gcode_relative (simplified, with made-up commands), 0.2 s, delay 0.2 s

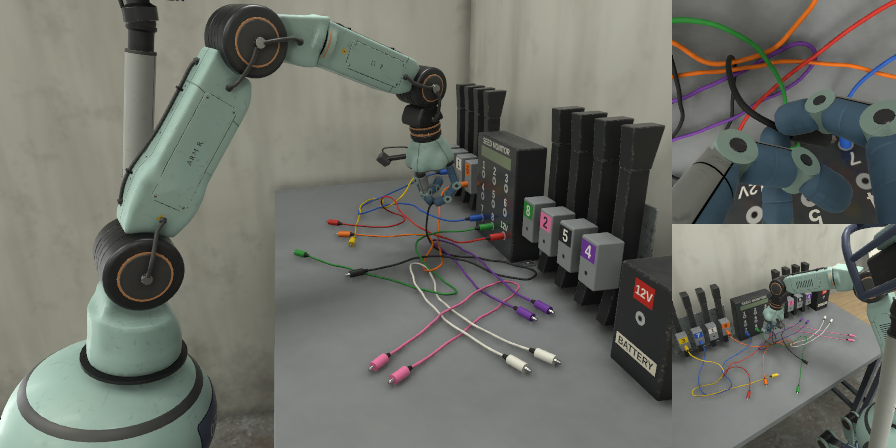R 507 234 107, 16 15 -98, 69 69 22, 14, tips 0 28 102, 8 -1 134, -9 -1 135. Base. Camera 199 -788 447, 9 94 -33, 99 -12 -6

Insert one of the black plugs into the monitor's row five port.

G91 G1 X12.1 Y0.6 Z-1.2 A0.0 B0.1 C-12.8 S15.1
